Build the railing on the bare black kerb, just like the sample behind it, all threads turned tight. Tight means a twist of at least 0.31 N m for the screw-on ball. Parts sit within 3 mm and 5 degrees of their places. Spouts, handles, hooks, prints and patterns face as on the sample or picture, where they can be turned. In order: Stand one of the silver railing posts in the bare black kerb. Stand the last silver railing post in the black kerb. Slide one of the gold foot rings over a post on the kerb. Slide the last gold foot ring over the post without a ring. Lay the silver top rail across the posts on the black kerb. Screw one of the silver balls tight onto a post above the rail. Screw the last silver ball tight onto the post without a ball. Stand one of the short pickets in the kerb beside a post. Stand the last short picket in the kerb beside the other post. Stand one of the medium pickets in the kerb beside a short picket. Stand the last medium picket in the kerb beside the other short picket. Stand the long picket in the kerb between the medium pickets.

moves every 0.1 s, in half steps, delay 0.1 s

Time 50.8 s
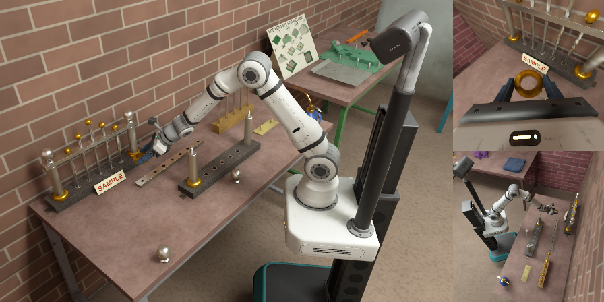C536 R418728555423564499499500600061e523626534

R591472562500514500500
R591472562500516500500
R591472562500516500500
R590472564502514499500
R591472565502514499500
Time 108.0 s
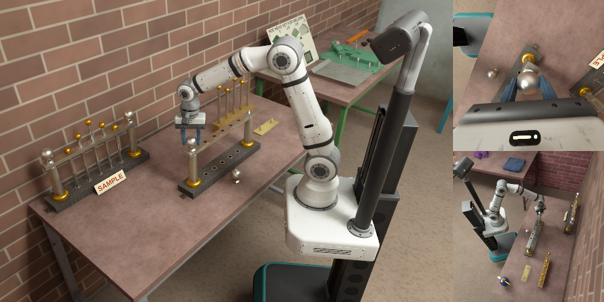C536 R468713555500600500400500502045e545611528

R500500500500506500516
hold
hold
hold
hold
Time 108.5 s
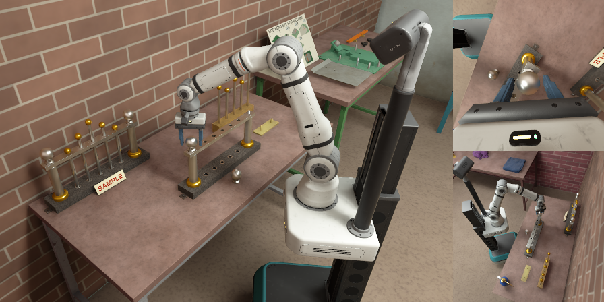C536 R468713555500600500400500504061e545611528

hold
R500486500500494500500
R502470499500484500500
R506446501500458500500
R515430504500434500500
R531434509500424500500
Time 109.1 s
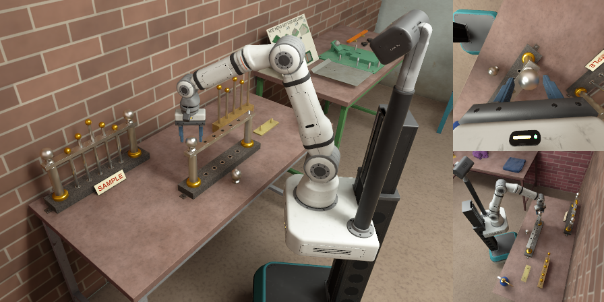C536 R468708555500600500400500491061e547610527

R548454512500424500500
R566492517500418500500
R576522520500412500500
R578546520502408499500
R574558521502404499500
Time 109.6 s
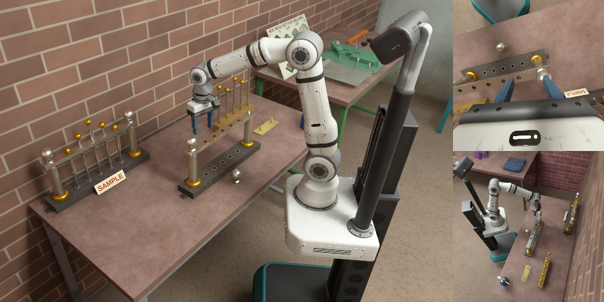C536 R481701559499600499431499428061e560606525

R571566520502404499500
R568566520500404500500
R566570517500404500500
R560574516502404499500
R553580516502404499500
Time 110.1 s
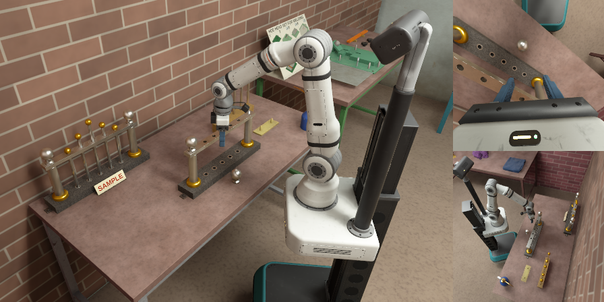C536 R500717564499600499508500400061e565605526

R547584513500404500500
R540588511500404500500
R533590508500404500500
R521590505501408502500
R512584503501416502500
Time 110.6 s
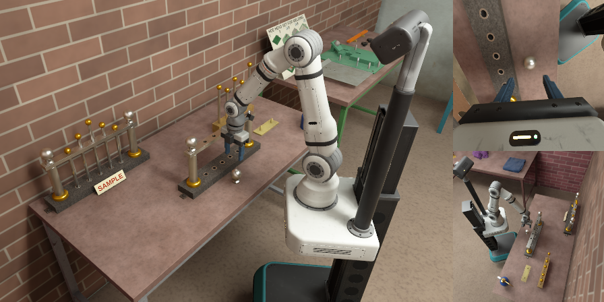C536 R511739567500600499580500440061e558608534

R508562501500436500500
R503540500500458500500
R502518499500480500500
hold
hold
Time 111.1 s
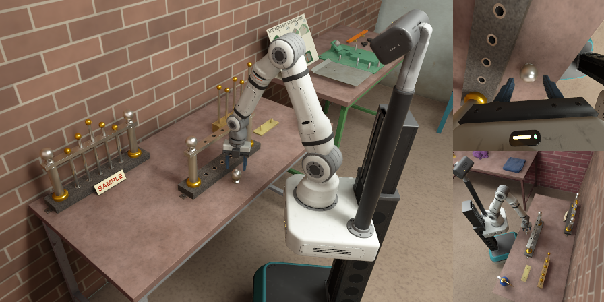C536 R513753567500600499599500485061e548613542

hold
hold
R500512500
R500528500
R500544500
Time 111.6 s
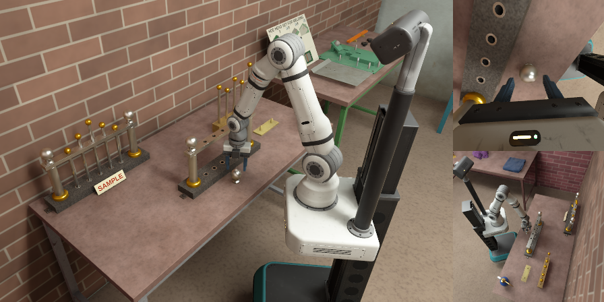C536 R513755567500600499599500485061e548613542

R500550500
R500540500501500502500
R500526500
R500512500
hold
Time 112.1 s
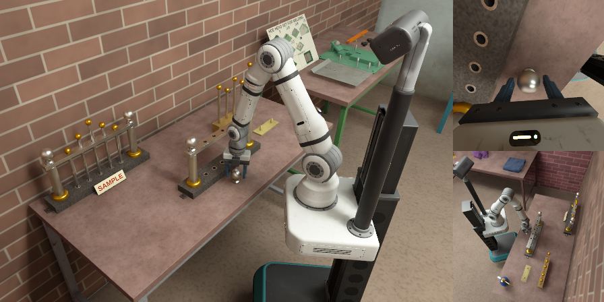C536 R513764567499600499599501485061e540619547

hold
R500498500
hold
hold
R500500500500500500478
hold
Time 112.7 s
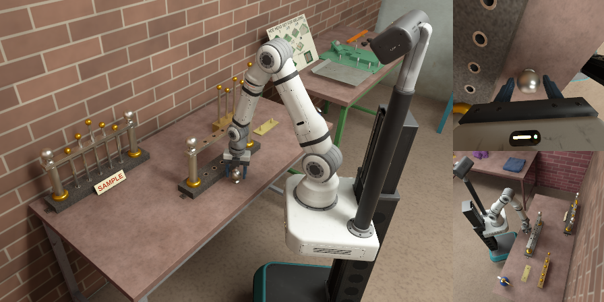C536 R513764567499600499599501485061e540619548

hold
hold
hold
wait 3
R500484500
R501464502500498500500
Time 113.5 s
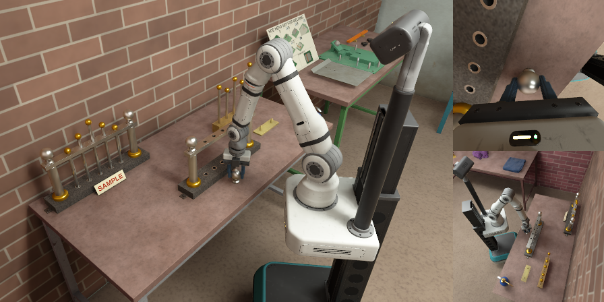C536 R513765567499600499599501485045e540619548

R503434508500492500500
R506412518500490500500
R509398533500488500500
R513396545500488500500
R515400556500486500500
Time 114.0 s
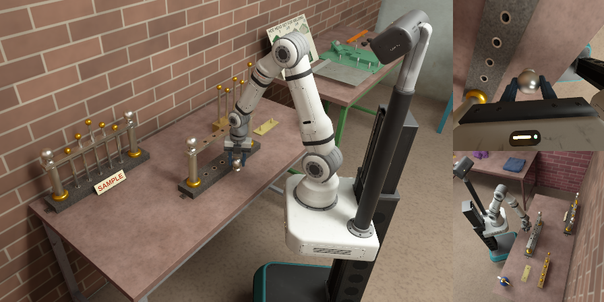C536 R514747571499600499600501492045e553611540

R517406564499486498500
R520412572500486497500
R520418579502488499500
R522422583500488500500
R523422584500488500500
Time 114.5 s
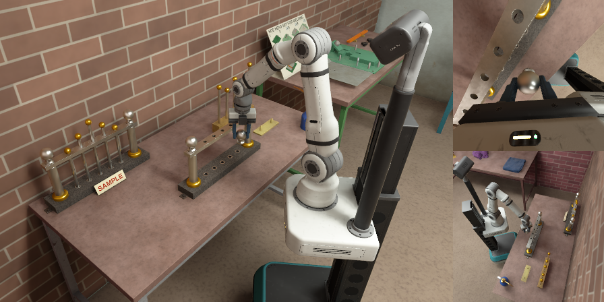C536 R518724587499600499600501504045e566606535

R523422584500486500500
R522422583502486499500
R522426585502486499500
R523434587500488500500
R523456584500488500500
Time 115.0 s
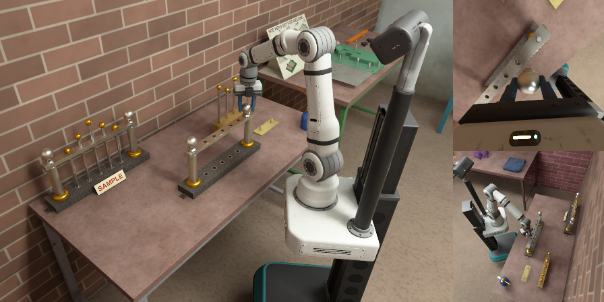C536 R524703609499600499599501516045e569606539

R522486578500490500500
R514528557500490500500
R507558534500492500500
R503558515503494500500
R501542504
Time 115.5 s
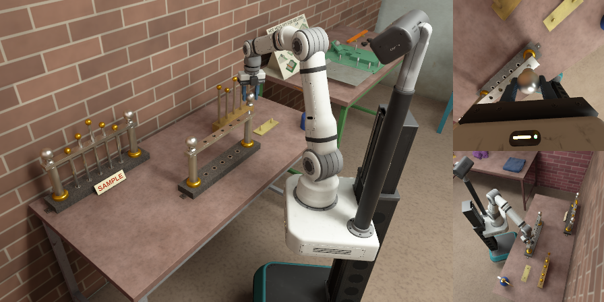C536 R528704626499600498597501525045e567610550

R500520500
hold
hold
hold
hold
R500500500
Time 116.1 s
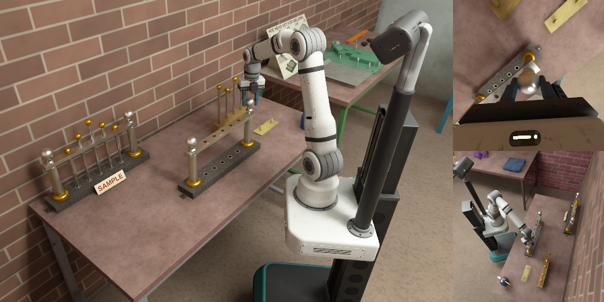C536 R528709626499600499597501526045e566611552

R502502499
R500504497
R500508497
R500510500
R500500500
hold
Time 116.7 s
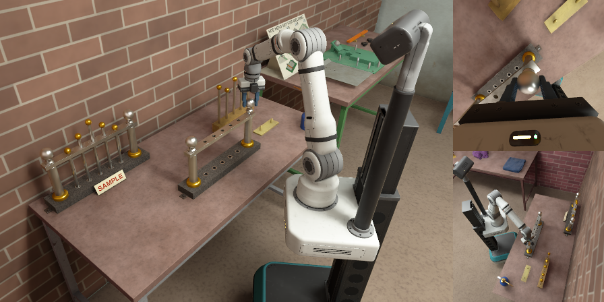C536 R529710626498600500597502526045e566611552

hold
hold
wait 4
R499504498
hold
R502506499
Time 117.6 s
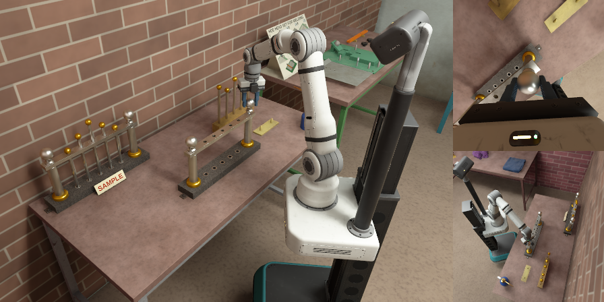C536 R529710626499600500597501526045e566611552

R501506502497498500500
hold
R500506503
hold
R498504501
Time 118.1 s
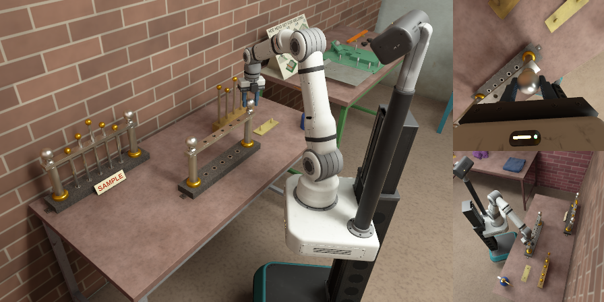C536 R529710626499600499596501527045e566611552

R497504500
R498504497
R501504494
hold
R503502498
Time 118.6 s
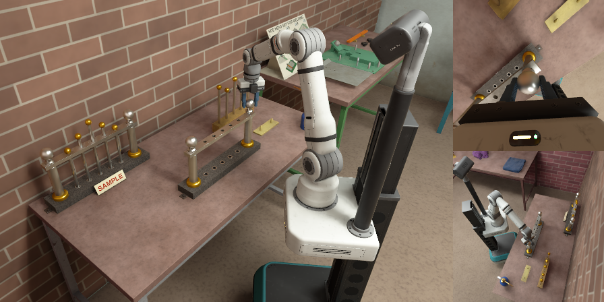C536 R528710626499600499596501527045e566611552

R503504500
R501504502
R501504502
R500504500
hold
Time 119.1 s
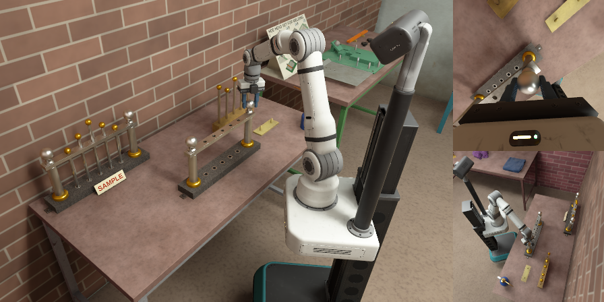C536 R528712626499600499596502527045e566612553

hold
R500500500
hold
R500500500500508500500
R500500500500544500500
R498500501500584500500
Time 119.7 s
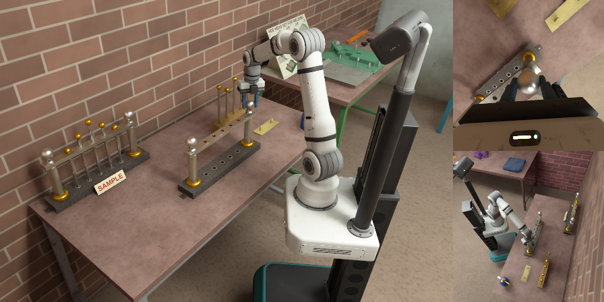C536 R528712626499600499597501525045e566612553

R498500501499606498500
R500500503499610498500
R501500502499612498500
R502500503500612497500
R503500500498612497500
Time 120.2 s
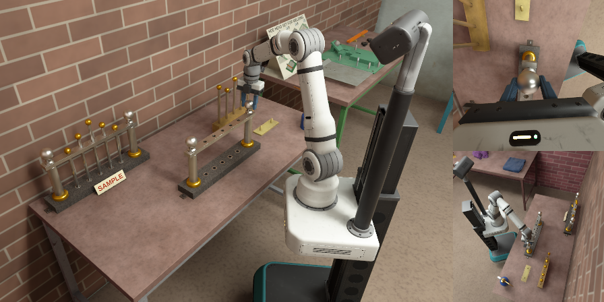C536 R528712627498600499582501442045e566612553

R504500499498612497500
R504500499496612498500
R504500499495610496500
R506500498495610496500
R506500498494612499500
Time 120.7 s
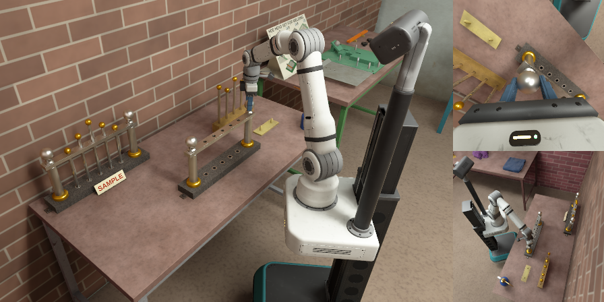C536 R527712627498600501497501400045e566612553

R506500498494612499500
R508500497493612500500
R508500497493612500500
R508500497494612502500
R507500495495612503500
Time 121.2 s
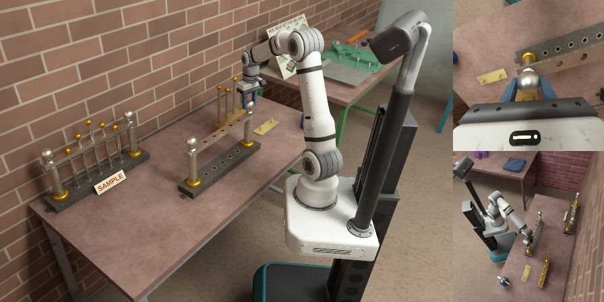C536 R528712628500600501415500448045e565612553

R508500494497610502500
R508500494497610502500
R507500493497612502500
R507500493497612502500
R505500494498612501500
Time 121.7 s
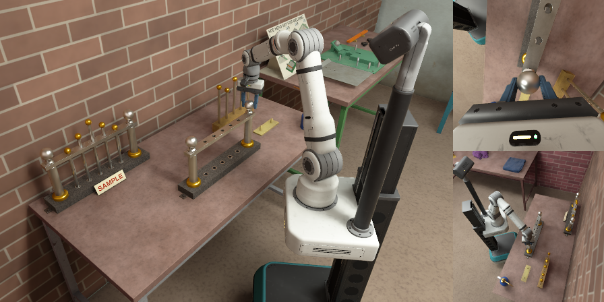C536 R528712628500600500409500542045e565612554

R504500492498612501500
R504500492498612501500
R504498492499610498500
R504498492499610498500
R503498493497612500500
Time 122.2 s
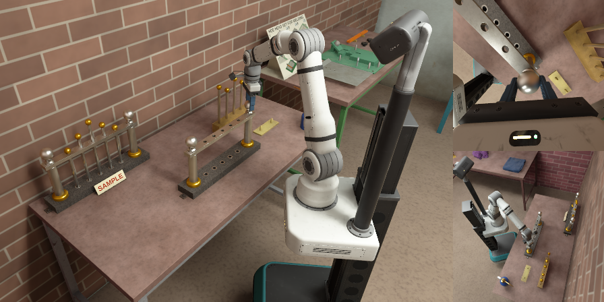C536 R529712627499600499485500599045e566612553

R503498493497612500500
R503498493497612500500
R501498494496604498500
R501498494497568500500
hold
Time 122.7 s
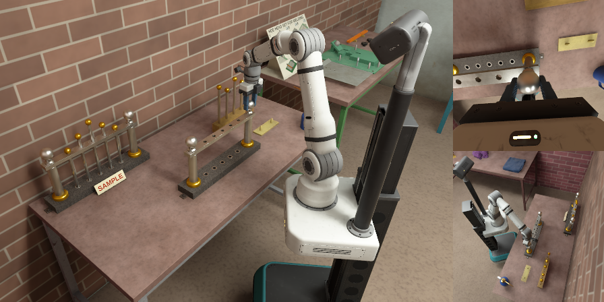C536 R528712627499600500573501568045e566612553

hold
hold
R502498499500500500500
hold
hold
hold
R500500500500500500500
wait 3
R500500500500500500510
R500500500500500500509
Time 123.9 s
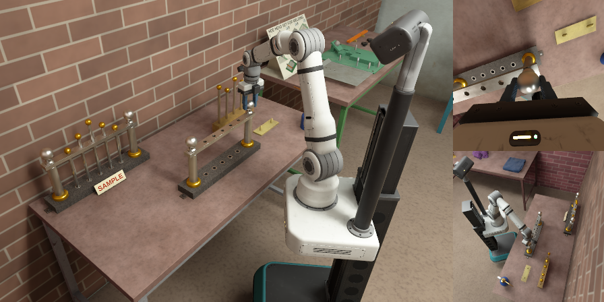C536 R528712627499600500581501558045e566612553

hold
hold
R502500499498490501500
R502498496498450501500
R503498498498412501500
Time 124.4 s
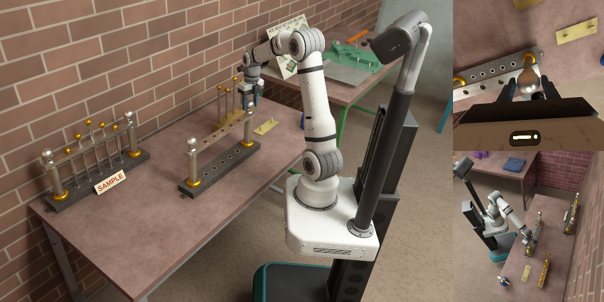C536 R529712626499600499578501563054e566612553

R502498499500392500500
R500500500501388502500
R500500500501388502500
R501500502501388502500
R501500502501388502500
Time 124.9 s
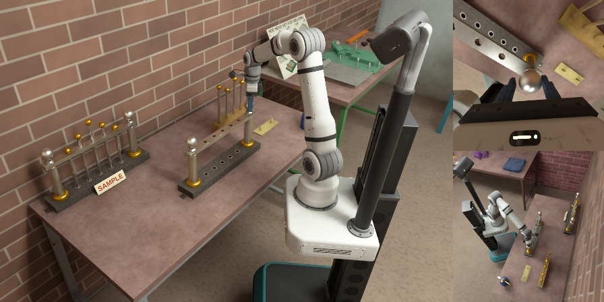C536 R529712626499600499494501600054e566612553

R501500502501390502500
R500500500501390502500
R500500500501388502500
R499500498501388502500
R500500500500388500500
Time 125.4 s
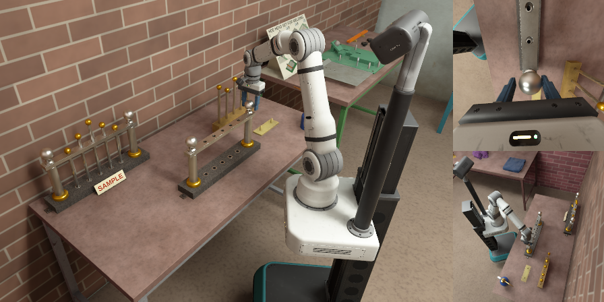C536 R529712627498600499413499550054e566612553

R500498500502388499500
R498500501503388500500
R500500500501388502500
R500500500501388502500
R500500503501390502500
